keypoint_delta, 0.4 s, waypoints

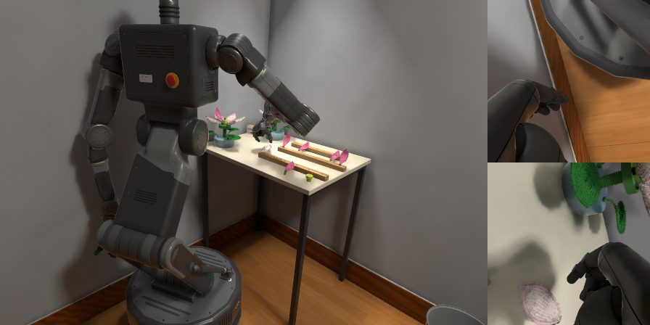R 118 441 1443, 36 87 34, -83 13 54, 36, tips 15 12 125, 15 81 125, 6 44 74, -10 40 66, -21 39 59. L -564 841 1033, -34 74 -59, -24 -67 -70, 96, tips 15 12 123, 21 -106 124, 4 -106 125, -13 -107 122, -28 -104 102. Base. Camera 1256, 1 36 93, 100 -3 0

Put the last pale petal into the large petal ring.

R514536516498501498506500495t500500500i500500500m500500500l500500500 L500500500 B500500500
